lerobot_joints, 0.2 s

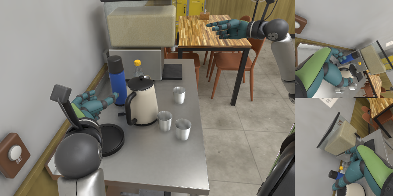R joints 25 41 6 137 35 -73 118, 530 -265 1269, 71 70 -6, 69 -71 -17, 72, tips 15 -12 123, 15 106 124, 6 44 74, -10 40 66, -21 39 60. L joints 3 59 20 128 78 -50 95, 493 276 1220, 38 -92 -13, -89 -40 24, 61, tips 15 -8 124, 24 -84 126, 6 -85 125, -10 -40 66, -21 -39 60. Camera 85 456 1515, 63 -51 -58, -66 -75 -5
{"right_j1.pos": 25.4, "right_j2.pos": 40.7, "right_j3.pos": 5.9, "right_j4.pos": 136.6, "right_j5.pos": 34.7, "right_j6.pos": -73.2, "right_j7.pos": 118.5, "right_grip.pos": 75, "right_thumb_x.pos": 15.1, "right_thumb_y.pos": -12.3, "right_thumb_z.pos": 123.0, "right_index_x.pos": 15.3, "right_index_y.pos": 105.5, "right_index_z.pos": 123.8, "right_middle_x.pos": 6.0, "right_middle_y.pos": 43.6, "right_middle_z.pos": 74.3, "right_ring_x.pos": -9.7, "right_ring_y.pos": 40.0, "right_ring_z.pos": 66.2, "right_little_x.pos": -21.2, "right_little_y.pos": 39.3, "right_little_z.pos": 59.8, "left_j1.pos": 3.1, "left_j2.pos": 58.7, "left_j3.pos": 19.9, "left_j4.pos": 128.5, "left_j5.pos": 78.1, "left_j6.pos": -50.3, "left_j7.pos": 95.2, "left_grip.pos": 64, "left_thumb_x.pos": 15.2, "left_thumb_y.pos": -8.4, "left_thumb_z.pos": 124.4, "left_index_x.pos": 23.8, "left_index_y.pos": -84.1, "left_index_z.pos": 125.6, "left_middle_x.pos": 5.8, "left_middle_y.pos": -85.0, "left_middle_z.pos": 125.4, "left_ring_x.pos": -10.0, "left_ring_y.pos": -40.1, "left_ring_z.pos": 66.5, "left_little_x.pos": -21.0, "left_little_y.pos": -39.2, "left_little_z.pos": 59.7}

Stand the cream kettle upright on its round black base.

{"right_j1.pos": 25.4, "right_j2.pos": 40.7, "right_j3.pos": 5.9, "right_j4.pos": 136.6, "right_j5.pos": 34.8, "right_j6.pos": -73.1, "right_j7.pos": 118.4, "right_grip.pos": 75, "right_thumb_x.pos": 14.9, "right_thumb_y.pos": -12.0, "right_thumb_z.pos": 123.1, "right_index_x.pos": 15.6, "right_index_y.pos": 105.6, "right_index_z.pos": 124.2, "right_middle_x.pos": 6.0, "right_middle_y.pos": 43.6, "right_middle_z.pos": 74.1, "right_ring_x.pos": -9.8, "right_ring_y.pos": 40.0, "right_ring_z.pos": 66.5, "right_little_x.pos": -21.0, "right_little_y.pos": 39.4, "right_little_z.pos": 59.8, "left_j1.pos": 5.8, "left_j2.pos": 54.5, "left_j3.pos": 9.0, "left_j4.pos": 128.1, "left_j5.pos": 64.6, "left_j6.pos": -44.7, "left_j7.pos": 97.2, "left_grip.pos": 44, "left_thumb_x.pos": 16.2, "left_thumb_y.pos": -24.4, "left_thumb_z.pos": 123.4, "left_index_x.pos": 22.8, "left_index_y.pos": -76.1, "left_index_z.pos": 125.6, "left_middle_x.pos": 5.8, "left_middle_y.pos": -78.0, "left_middle_z.pos": 124.4, "left_ring_x.pos": -10.0, "left_ring_y.pos": -40.1, "left_ring_z.pos": 63.5, "left_little_x.pos": -21.0, "left_little_y.pos": -39.2, "left_little_z.pos": 57.8}
